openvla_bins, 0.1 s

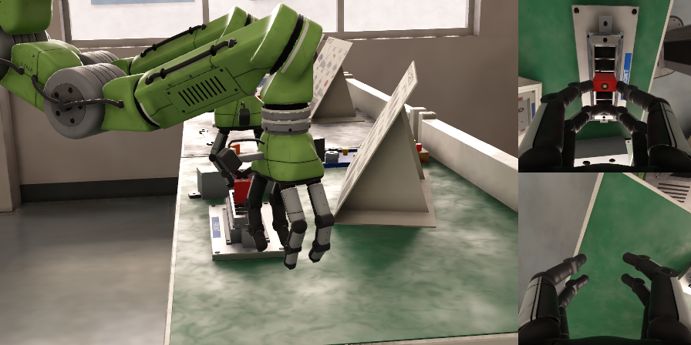R 36 93 866, 2 97 25, -50 -20 84, 52, tips 18 -34 147, 18 34 146, -18 34 147, -18 -33 146. L -30 8 1228, 2 97 25, -100 4 -7, 28, tips 18 22 146, 18 -22 146, -18 -6 141, -18 6 141. Base. Camera 412, -3 -97 -24

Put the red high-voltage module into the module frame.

128 128 128 128 128 128 105 128 128 128 128 128 128 128 128 128 128 128 128 128 130 128 128 128 128 26 128 128 128 128 128 128 128 128 128 128 128 128 128 128 128
